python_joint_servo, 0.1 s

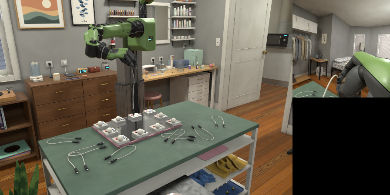R joints -19 89 54 67 112, 452 -564 1230, 35 62 -70, 88 4 48, 1, tips 13 35 124, 16 58 125, 6 44 66, -10 42 58. Torso joints 854. Base. Camera 1257 -1452 1415, -61 74 -29, 78 63 -2
arm.servo_j([-0.336, 1.557, 0.942, 1.169, 1.962])
arm.gripper.move(0.001)
arm.move_thumb(0.013, 0.035, 0.124)
arm.move_index(0.016, 0.058, 0.125)
arm.move_middle(0.006, 0.044, 0.066)
arm.move_ring(-0.010, 0.042, 0.058)
torso.move(0.854)
base.move(0.000, 0.000, 0.000)

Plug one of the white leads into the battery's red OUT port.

arm.servo_j([-0.379, 1.541, 0.954, 1.097, 1.941])
arm.gripper.move(0.000)
arm.move_thumb(0.014, 0.040, 0.123)
arm.move_index(0.017, 0.054, 0.124)
arm.move_middle(0.006, 0.045, 0.065)
